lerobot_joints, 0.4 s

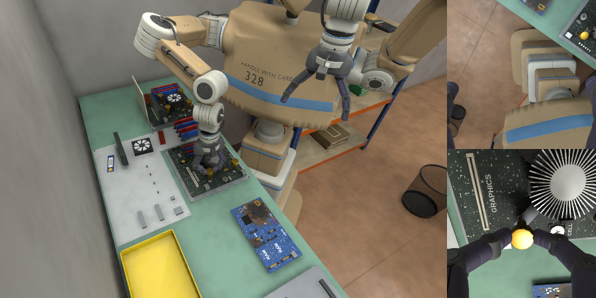R joints 109 5 -113 99 -65 14 47, 363 -92 63, 0 0 -100, -74 68 0, 16, tips 0 -16 144, 0 17 145. L joints 161 17 -111 108 -70 62 -90, 279 154 352, 0 0 -100, 0 -100 0, 126, tips 0 75 146, 0 -74 147. Torso joints 458. Base. Camera 846 180 719, -64 -30 -71, -45 89 3
{"right_j1.pos": 109.4, "right_j2.pos": 4.5, "right_j3.pos": -113.4, "right_j4.pos": 99.4, "right_j5.pos": -65.4, "right_j6.pos": 13.6, "right_j7.pos": 46.8, "right_grip.pos": 13, "right_thumb_x.pos": 0.0, "right_thumb_y.pos": -16.2, "right_thumb_z.pos": 144.2, "right_index_x.pos": 0.0, "right_index_y.pos": 16.7, "right_index_z.pos": 145.2, "left_j1.pos": 160.8, "left_j2.pos": 17.1, "left_j3.pos": -110.6, "left_j4.pos": 108.5, "left_j5.pos": -69.9, "left_j6.pos": 62.3, "left_j7.pos": -89.6, "left_grip.pos": 100, "left_thumb_x.pos": 0.0, "left_thumb_y.pos": 74.6, "left_thumb_z.pos": 146.0, "left_index_x.pos": 0.0, "left_index_y.pos": -74.0, "left_index_z.pos": 146.6, "t1.pos": 457.6, "forward.pos": 0.0, "left.pos": 0.0, "turn_left.pos": 0.0}

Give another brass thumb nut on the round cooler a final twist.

{"right_j1.pos": 109.4, "right_j2.pos": 4.5, "right_j3.pos": -113.2, "right_j4.pos": 99.1, "right_j5.pos": -65.6, "right_j6.pos": 13.7, "right_j7.pos": 47.9, "right_grip.pos": 9, "right_thumb_x.pos": 0.0, "right_thumb_y.pos": -17.8, "right_thumb_z.pos": 144.2, "right_index_x.pos": 0.0, "right_index_y.pos": 17.3, "right_index_z.pos": 145.2, "left_j1.pos": 160.7, "left_j2.pos": 17.0, "left_j3.pos": -110.7, "left_j4.pos": 108.4, "left_j5.pos": -69.9, "left_j6.pos": 62.3, "left_j7.pos": -89.7, "left_grip.pos": 100, "left_thumb_x.pos": 0.0, "left_thumb_y.pos": 74.6, "left_thumb_z.pos": 146.0, "left_index_x.pos": 0.0, "left_index_y.pos": -74.0, "left_index_z.pos": 146.6, "t1.pos": 457.7, "forward.pos": 0.1, "left.pos": -0.1, "turn_left.pos": 0.0}
